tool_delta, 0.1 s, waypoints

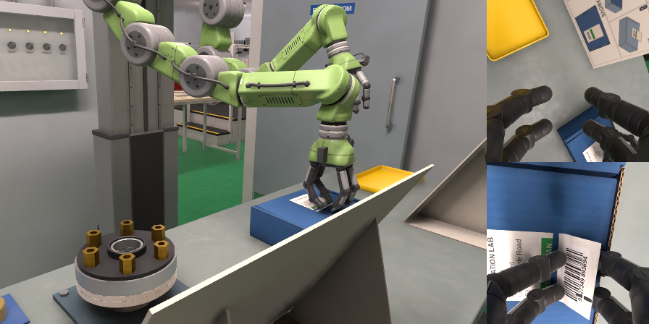R 204 309 790, 5 100 -4, 77 -6 -63, 11, tips 18 -8 142, 18 19 145, -18 13 145, -18 -11 143. L 312 127 1049, 32 91 -28, 27 -37 -89, 30, tips 18 23 146, 18 -23 147, -18 -23 147, -18 23 147. Base. Camera 1269, 1 27 96, 100 -5 0

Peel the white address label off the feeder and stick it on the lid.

R499497510501500500510t500493503i500502501m500504501r500496502 L500501501500500500499t500499500i500500500m500500500r500500500 B500500500
